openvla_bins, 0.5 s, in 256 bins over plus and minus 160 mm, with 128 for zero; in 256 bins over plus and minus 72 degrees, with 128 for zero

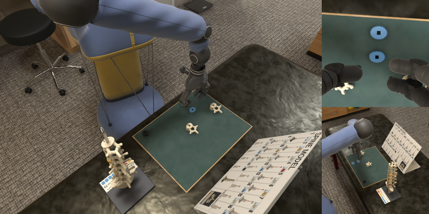R 148 -31 1015, 2 61 79, 74 -54 40, 36, tips 0 -30 158, 15 29 160, -15 28 160. Base. Camera 1551, -3 -61 -79

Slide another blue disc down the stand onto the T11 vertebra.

132 158 166 128 127 126 61 128 128 128 128 128 128 128 128 128 128 128 128
